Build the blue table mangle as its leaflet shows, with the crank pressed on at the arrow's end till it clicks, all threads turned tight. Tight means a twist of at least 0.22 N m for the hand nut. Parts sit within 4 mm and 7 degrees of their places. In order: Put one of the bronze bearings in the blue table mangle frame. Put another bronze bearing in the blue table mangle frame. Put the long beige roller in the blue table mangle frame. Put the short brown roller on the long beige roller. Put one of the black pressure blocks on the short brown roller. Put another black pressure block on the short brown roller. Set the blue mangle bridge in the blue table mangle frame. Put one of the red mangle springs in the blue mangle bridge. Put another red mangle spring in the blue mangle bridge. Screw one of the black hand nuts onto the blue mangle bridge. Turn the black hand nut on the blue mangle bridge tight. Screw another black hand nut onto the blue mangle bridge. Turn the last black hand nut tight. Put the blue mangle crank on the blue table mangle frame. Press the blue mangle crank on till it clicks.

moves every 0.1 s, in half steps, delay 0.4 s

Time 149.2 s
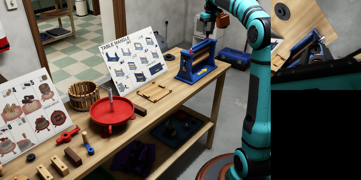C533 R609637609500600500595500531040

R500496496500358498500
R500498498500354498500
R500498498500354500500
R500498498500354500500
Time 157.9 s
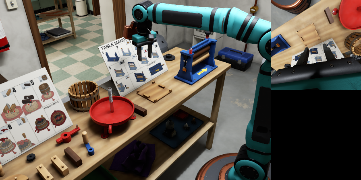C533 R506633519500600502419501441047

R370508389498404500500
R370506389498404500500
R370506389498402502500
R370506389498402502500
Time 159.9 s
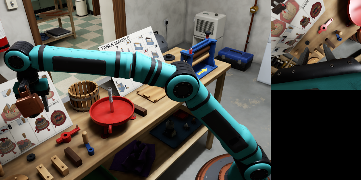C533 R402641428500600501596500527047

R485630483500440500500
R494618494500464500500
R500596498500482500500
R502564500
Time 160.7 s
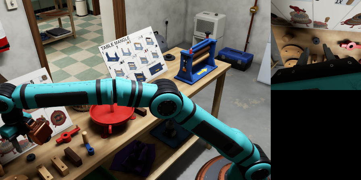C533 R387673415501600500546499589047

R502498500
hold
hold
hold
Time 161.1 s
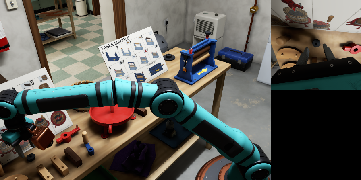C533 R387678415501600500546499589047

hold
hold
R504496502
R506496502
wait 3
R502512500500500502500
R502528502
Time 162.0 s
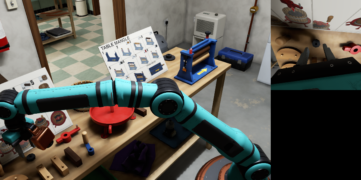C533 R387679416501600500546499589047

R504548502
R504556502498498502500
R504550500
R502534500
hold
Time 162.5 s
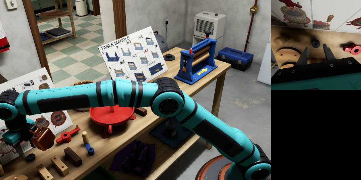C533 R387680416500600500546500589047

hold
hold
hold
R504496500500500500460
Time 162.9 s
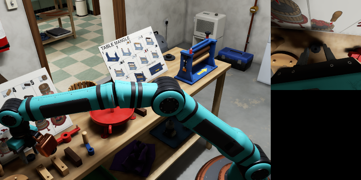C533 R387689416500600500545501589047

R502496500500500500460
R502496500500500500460
hold
R504482500
R506456500500502500500
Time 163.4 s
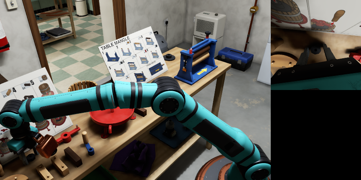C533 R387690416500600499545501589041

R526426507500506500500
R557406518502512500500
R597406532502518500500
R632422543500520502500
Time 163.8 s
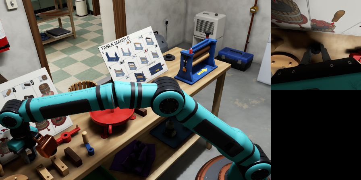C533 R387690416500600499545501589030

R654444550500522500500
R664458552500522500500
R668462554500522498500
R668462554500522498500
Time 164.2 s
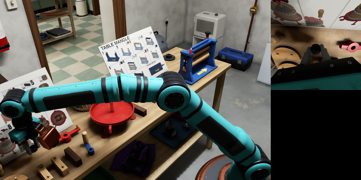C533 R394677418500600500550500587030

R670462554500522498500
R668462554500522500500
R668462558500522500500
R668462560500522498500
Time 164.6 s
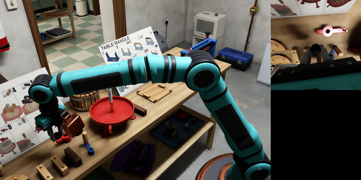C533 R419670427499600500560501580030

R666462564500522498500
R664462566500522498500
R661462572500522498500
R657460578500522498500
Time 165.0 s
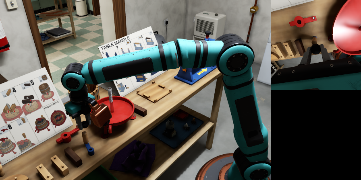C533 R446664436499600500569501572030

R655460584500522498500
R651460590502524498500
R649460596502524498500
R644460601502524500500
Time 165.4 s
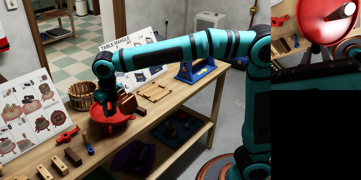C533 R472659447499600500578501563030

R638458607502522500500
R634458613502522500500
R630458621502522498500
R625460625500524498500
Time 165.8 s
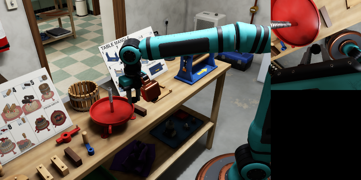C533 R497653462499600500585501552030

R619460631502524498500
R613460634502524498500
R609460640502522498500
R605460644502522498500
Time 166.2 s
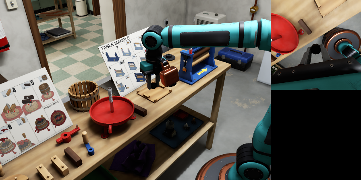C533 R518647480499600500591501541030

R603460646502522498500
R601458646502522498500
R601460646502522498500
R601460648502522498500
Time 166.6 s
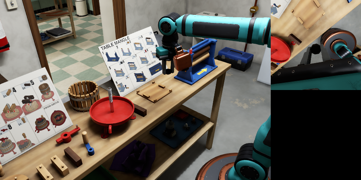C533 R537641501499600499596501529030

R601462648502522498500
R599464646502522498500
R587478629502520496500
R568500601502518496500
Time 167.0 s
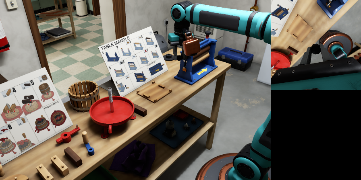C533 R553635524499600499599501517030

R546516566
R525520535502506498500
R509514514502502500500
hold
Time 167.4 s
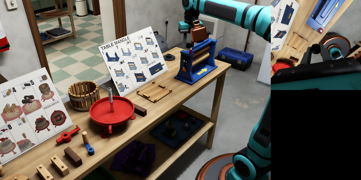C533 R568629547499600499600501505030

R500502500
hold
hold
hold
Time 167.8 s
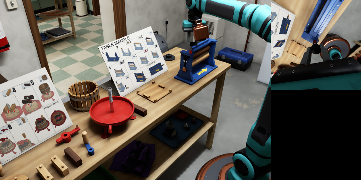C533 R574632556500600500600500500030

hold
hold
hold
hold
R498498496
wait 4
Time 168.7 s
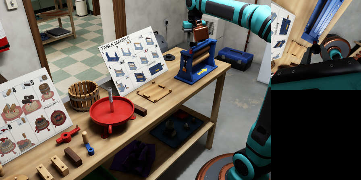C533 R574633556500600500600500500030

R500498498
R500500500
R498502500
R498506500
R498508498
R500512498
R502512498
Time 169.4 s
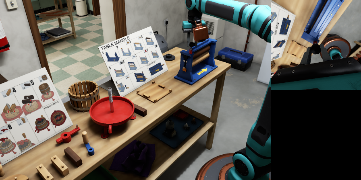C533 R573633556500600500600500500030

R502512498
hold
R500494498
hold
